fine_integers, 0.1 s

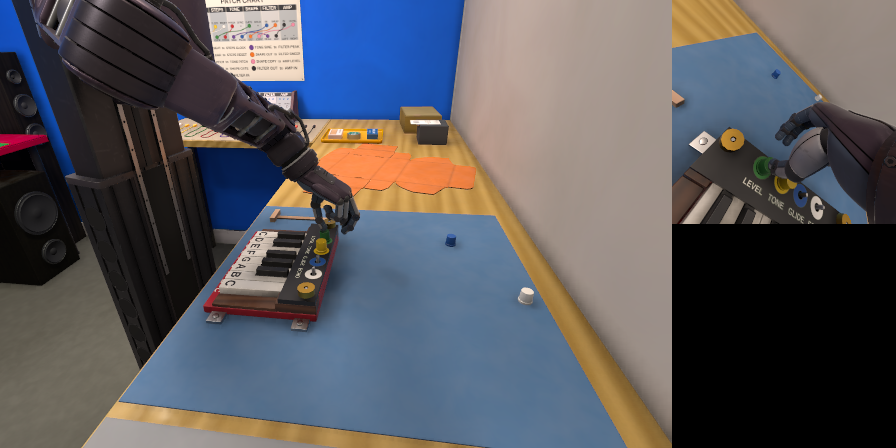R 419 -38 70, -1 0 -100, 96 26 -1, 25, tips 11 21 103, 20 58 105, 6 59 105, -8 34 55, -18 32 50. Base. Camera 657 -571 374, -36 81 -46, 92 39 -2
41939,-3825,7041,-19044,-24941,120,2527,1139,2077,10349,1997,5825,10542,575,5902,10519,-794,3403,5538,-1783,3248,4980,0,0,0

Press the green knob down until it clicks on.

41955,-3918,6936,-19103,-24967,77,2589,1439,1977,10549,2001,5877,10543,565,5936,10518,-799,3386,5492,-1757,3249,4926,7,0,1
